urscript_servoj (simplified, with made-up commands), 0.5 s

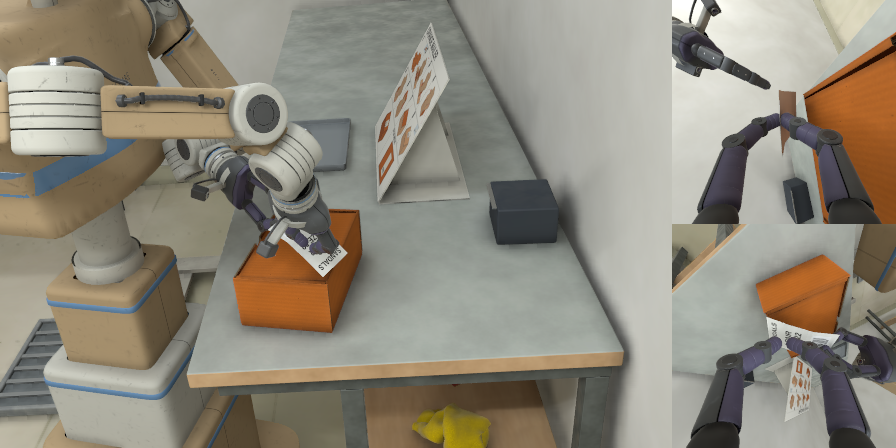R joints 106 26 -117 80 -45 41 -3, 447 -124 181, -13 54 -83, -91 27 31, 4, tips 0 -10 146, 0 10 147. L joints 33 9 -95 119 68 -54 4, 382 -50 171, 79 -52 -32, -33 9 -94, 0, tips 0 3 145, 0 -9 146. Torso joints 516. Base. Camera 761 -977 726, -26 83 -49, 96 25 -8
right: servoj([1.8542, 0.4601, -2.0449, 1.3928, -0.7850, 0.7077, -0.0464])
right: rq_move(246)
right: set_thumb([0.000, -0.010, 0.146])
right: set_index([0.000, 0.010, 0.147])
left: servoj([0.5836, 0.1635, -1.6536, 2.0759, 1.1823, -0.9427, 0.0761])
left: rq_move(255)
left: set_thumb([0.000, 0.003, 0.145])
left: set_index([0.000, -0.009, 0.146])
set_torso([0.516])
set_base([0.000, 0.000, 0.0000])

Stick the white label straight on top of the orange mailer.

right: servoj([1.8545, 0.4571, -2.0435, 1.3911, -0.7856, 0.7080, -0.0444])
right: set_thumb([0.000, -0.011, 0.146])
right: set_index([0.000, 0.010, 0.146])
left: servoj([0.5825, 0.1688, -1.6539, 2.0830, 1.1851, -0.9413, 0.0720])
left: set_thumb([0.000, -0.008, 0.140])
left: set_index([0.000, 0.009, 0.137])
set_base([0.000, 0.000, -0.0001])
